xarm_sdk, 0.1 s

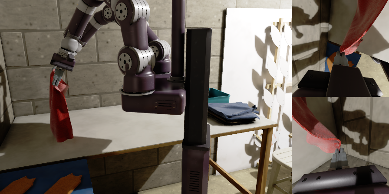R 671 -218 1134, 59 40 -70, 58 40 71, 3. L 467 79 1125, 34 23 -91, -75 -51 -41, 3. Base. Camera -176 995 1342, 24 -93 -27, -97 -24 -2
right.set_servo_cartesian([670.6, -218.1, 1133.6, 134.8, 0.1, 124.4])
right.set_gripper_position(25)
left.set_servo_cartesian([467.2, 78.9, 1125.4, -155.5, 0.0, -56.0])
left.set_gripper_position(24)
base.move(0.0, 0.0, 0.0)

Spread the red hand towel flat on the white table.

right.set_servo_cartesian([670.7, -218.1, 1133.8, 134.7, 0.1, 124.4])
right.set_gripper_position(4)
left.set_servo_cartesian([467.2, 78.9, 1125.5, -155.5, 0.1, -56.0])
left.set_gripper_position(0)
base.move(-0.1, 0.0, 0.0)
